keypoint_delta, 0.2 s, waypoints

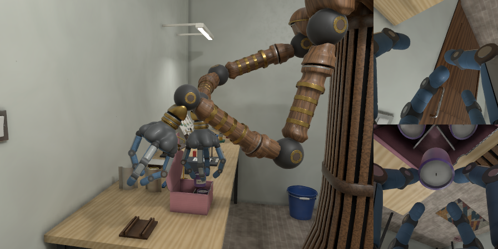R 73 357 1108, 8 99 -11, 97 -10 -21, 66, tips 0 -46 178, 46 1 179, 0 40 177, -41 0 177. L -155 277 856, -55 82 -16, 83 56 -1, 0, tips 0 33 179, 65 0 179, 0 13 156, -85 0 179. Base. Camera 514, 0 14 99, 100 0 0

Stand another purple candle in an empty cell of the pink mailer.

R499501495503499498494501500t500503499i495496498m500500500r500500500 L500500501504502499496497499t500500500i500500500m500500500r500500500 B500500500
